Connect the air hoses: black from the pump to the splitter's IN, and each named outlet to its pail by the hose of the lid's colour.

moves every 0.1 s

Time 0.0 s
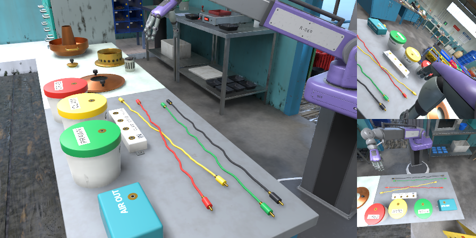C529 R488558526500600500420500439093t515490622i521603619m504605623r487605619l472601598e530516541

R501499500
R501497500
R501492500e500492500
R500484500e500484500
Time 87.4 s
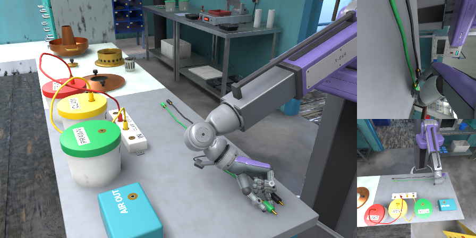C529 R553626377532568434590501544000t513540622i517564623m506535577r492528566l484530557e534580408

R473485497506493512500t505528485i504470489m501499496
R464482497508491514500t505520491i502479494m501499496r500500497l500501500
R459481498509490516500t506516493i501483495
R458481499509490516500t507519492i502479494m500499497
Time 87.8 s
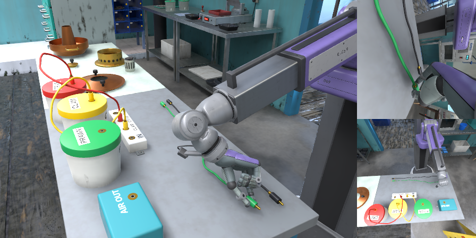C529 R543621376527577442585510552000t511540621i517564623m507534573r492528565l483531556e527569400

R459481500509490517500t507523489i503476492m500499497
R460481501509490517500t507526487i504473491
R459481502509490517500t507529484i505470489r500501499
R459481503510490517500t508532482i506467487
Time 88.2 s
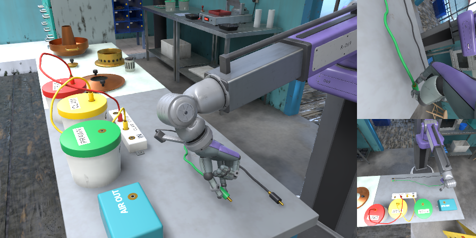C529 R524614377514589457572521566000t512540622i518563623m507533570r492528564l483531556e521558391

R459481505510490517500
R460481506510490517500
R461481507509490517500t510531482
R461481508509490517500
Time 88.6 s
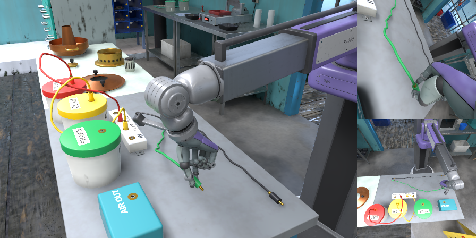C529 R508607379499595469557526578000t511540621i516563622m507533570r492529564l483531556e516549385

R461481510509489517500
R462480513510489517500
R463480515510490518500
R464480516509490518500
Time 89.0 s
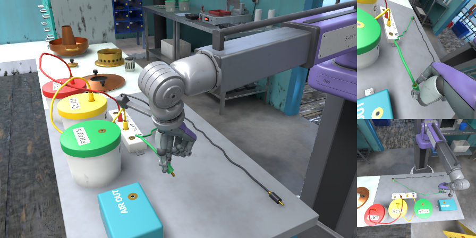C529 R492600383482596480540526588000t512541621i516564622m507533570r492529564l483531556e514543382

R465480518509490517500
R466479521510489517500
R468480524510490517500
R471480527509490518500
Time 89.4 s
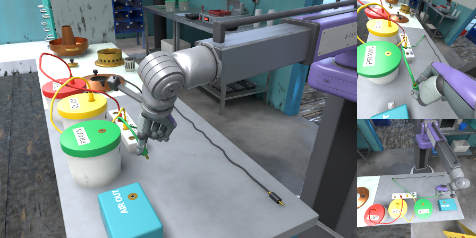C529 R480593390466593487524522595000t513540621i516564622m507533570r492529564l483531556e515540384

R473480529509490518500
R476481532510489517500
R478482535510489517500
R481485538509490517500
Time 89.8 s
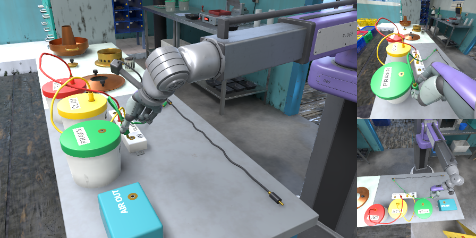C529 R467585402446584492504512599000t513540622i516564622m507533570r492529564l483531556e518540392

R484489540509490517500
R486495535508492515500
R489501524506494511500
R492505513503496507500
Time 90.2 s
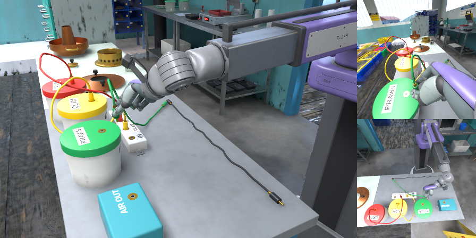C529 R461582415432573493491502600000t513540622i516564622m507533570r492529564l483531556e522545403

Rt507527486i506470489
Rt505519491i503478493r500500498
Rt504513495i502485496
hold
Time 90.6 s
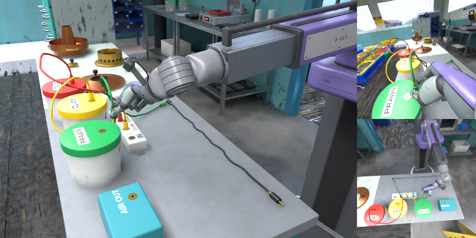C529 R459583416430571492489500599000t514540622i515564622m507533570r492529564l483531556e522547405

Rt503515494
hold
hold
hold
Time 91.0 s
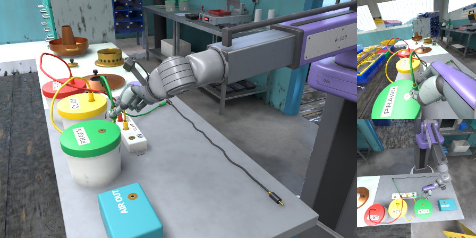C529 R460583416430571492490500599000t516539622i516564622m507533570r492529563l483531556e522547404

hold
R495501500501500501500t500515494r499500499
R488503498502500501500
R481506496503500501500
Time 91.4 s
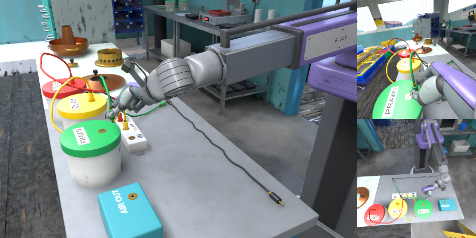C529 R457583416429570493490499599000t515539622i516564622m507533570r492529563l483531556e520548404

R479508496503500501500
R484510497
R491510499501500501500
R497508500
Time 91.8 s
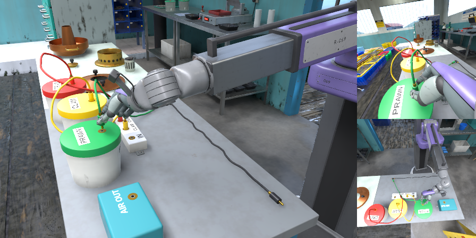C529 R451587414429570496490496599000t515539622i516564622m507533570r492529564l483531556e514553401

R500507501
R501506500
R501505500
R500506500t500517493i503483496
